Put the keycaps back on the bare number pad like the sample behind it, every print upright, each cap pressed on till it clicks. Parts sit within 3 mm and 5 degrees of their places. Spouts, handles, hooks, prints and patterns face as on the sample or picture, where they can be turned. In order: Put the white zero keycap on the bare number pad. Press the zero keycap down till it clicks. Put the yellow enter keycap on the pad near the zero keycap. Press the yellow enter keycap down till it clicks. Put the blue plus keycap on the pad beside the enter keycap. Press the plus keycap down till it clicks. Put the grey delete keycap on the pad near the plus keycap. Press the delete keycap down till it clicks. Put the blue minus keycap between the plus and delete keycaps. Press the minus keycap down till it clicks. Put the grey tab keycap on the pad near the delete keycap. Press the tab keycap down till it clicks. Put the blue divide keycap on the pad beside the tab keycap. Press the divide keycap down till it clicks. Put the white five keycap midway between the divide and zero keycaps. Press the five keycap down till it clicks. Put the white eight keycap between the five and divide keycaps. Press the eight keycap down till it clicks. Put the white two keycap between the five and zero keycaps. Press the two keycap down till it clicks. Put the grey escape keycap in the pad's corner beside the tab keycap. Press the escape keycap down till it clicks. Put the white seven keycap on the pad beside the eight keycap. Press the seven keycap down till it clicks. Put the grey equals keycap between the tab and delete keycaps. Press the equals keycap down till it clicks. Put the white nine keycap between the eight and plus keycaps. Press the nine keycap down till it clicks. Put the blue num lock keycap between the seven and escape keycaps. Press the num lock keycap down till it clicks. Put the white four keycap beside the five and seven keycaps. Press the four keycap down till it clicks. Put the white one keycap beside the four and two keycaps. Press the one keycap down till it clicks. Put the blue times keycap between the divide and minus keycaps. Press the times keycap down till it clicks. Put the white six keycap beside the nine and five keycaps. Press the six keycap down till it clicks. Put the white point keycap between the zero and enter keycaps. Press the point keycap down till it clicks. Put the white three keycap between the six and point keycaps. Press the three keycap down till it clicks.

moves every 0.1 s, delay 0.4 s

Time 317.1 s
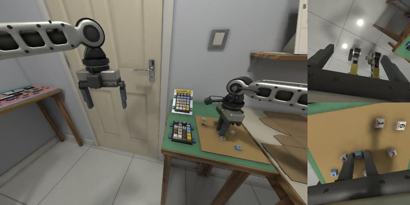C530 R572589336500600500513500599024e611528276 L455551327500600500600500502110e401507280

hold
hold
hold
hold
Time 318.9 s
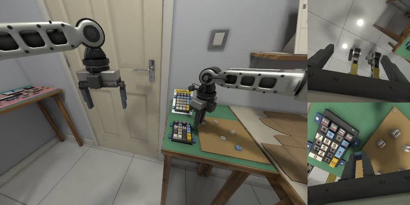C530 R545581342500600500587500549015e595520288 L455551327500600500600500502110e401507280

R486505503500516500500
R494503502500507500500
hold
hold
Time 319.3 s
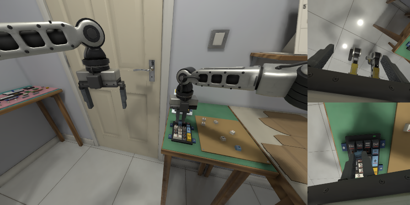C530 R526582346500600500599500488015e579519296 L455551327500600500600500502110e401507280

hold
R501503499
R501506499
R501507500
R500505500
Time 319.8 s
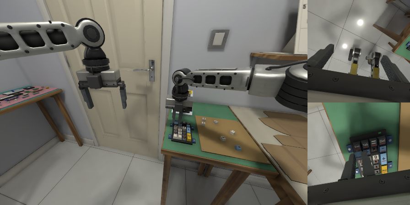C530 R523584347500600500598500478015e575520298 L455551327500600500600500502110e401507280

hold
R500501500
hold
hold
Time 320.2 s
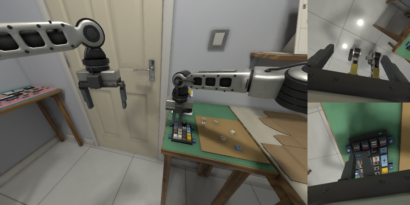C530 R524586347500600500598500478015e576521298 L455551327500600500600500502110e401507280

R500500500500500500510
R500500500500500500507
R500499500
R500496500
R500493500
